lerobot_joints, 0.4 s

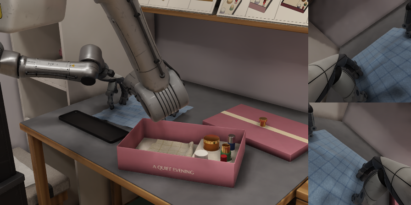R joints 14 18 -50 87 -10 -61 61, 565 -108 16, 1 0 -100, 100 -1 1, 43, tips 14 20 134, 26 80 136, 7 79 135, -11 43 71. L joints 15 21 -51 88 -8 -59 61, 567 117 16, 0 0 -100, -100 2 0, 42, tips 14 -20 134, 26 -78 135, 7 -78 135, -11 -44 72. Torso joints 925. Base. Camera -557 -818 595, 77 52 -37, 55 -83 -3
{"right_j1.pos": 14.2, "right_j2.pos": 18.0, "right_j3.pos": -49.6, "right_j4.pos": 87.0, "right_j5.pos": -10.1, "right_j6.pos": -60.6, "right_j7.pos": 60.8, "right_grip.pos": 42, "right_thumb_x.pos": 13.5, "right_thumb_y.pos": 19.9, "right_thumb_z.pos": 134.2, "right_index_x.pos": 25.7, "right_index_y.pos": 79.6, "right_index_z.pos": 135.6, "right_middle_x.pos": 6.9, "right_middle_y.pos": 78.8, "right_middle_z.pos": 135.0, "right_ring_x.pos": -10.8, "right_ring_y.pos": 43.4, "right_ring_z.pos": 71.5, "left_j1.pos": 15.3, "left_j2.pos": 20.7, "left_j3.pos": -51.3, "left_j4.pos": 87.7, "left_j5.pos": -7.6, "left_j6.pos": -59.4, "left_j7.pos": 61.1, "left_grip.pos": 41, "left_thumb_x.pos": 13.5, "left_thumb_y.pos": -20.1, "left_thumb_z.pos": 134.2, "left_index_x.pos": 25.7, "left_index_y.pos": -78.5, "left_index_z.pos": 135.5, "left_middle_x.pos": 6.5, "left_middle_y.pos": -78.2, "left_middle_z.pos": 135.2, "left_ring_x.pos": -10.8, "left_ring_y.pos": -43.8, "left_ring_z.pos": 71.5, "t1.pos": 924.5, "forward.pos": 0.0, "left.pos": 0.0, "turn_left.pos": 0.0}

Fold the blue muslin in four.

{"right_j1.pos": 14.3, "right_j2.pos": 17.8, "right_j3.pos": -49.6, "right_j4.pos": 86.5, "right_j5.pos": -10.1, "right_j6.pos": -60.4, "right_j7.pos": 60.9, "right_grip.pos": 21, "right_thumb_x.pos": 14.9, "right_thumb_y.pos": 32.3, "right_thumb_z.pos": 133.0, "right_index_x.pos": 25.7, "right_index_y.pos": 65.1, "right_index_z.pos": 135.7, "right_middle_x.pos": 6.9, "right_middle_y.pos": 65.7, "right_middle_z.pos": 134.0, "right_ring_x.pos": -10.8, "right_ring_y.pos": 43.4, "right_ring_z.pos": 70.4, "left_j1.pos": 15.3, "left_j2.pos": 20.6, "left_j3.pos": -51.3, "left_j4.pos": 87.2, "left_j5.pos": -7.8, "left_j6.pos": -58.9, "left_j7.pos": 61.3, "left_grip.pos": 15, "left_thumb_x.pos": 15.2, "left_thumb_y.pos": -30.3, "left_thumb_z.pos": 134.2, "left_index_x.pos": 25.7, "left_index_y.pos": -66.4, "left_index_z.pos": 135.5, "left_middle_x.pos": 6.5, "left_middle_y.pos": -65.7, "left_middle_z.pos": 135.2, "left_ring_x.pos": -10.8, "left_ring_y.pos": -43.9, "left_ring_z.pos": 71.5, "t1.pos": 923.9, "forward.pos": -0.1, "left.pos": 0.0, "turn_left.pos": 0.0}
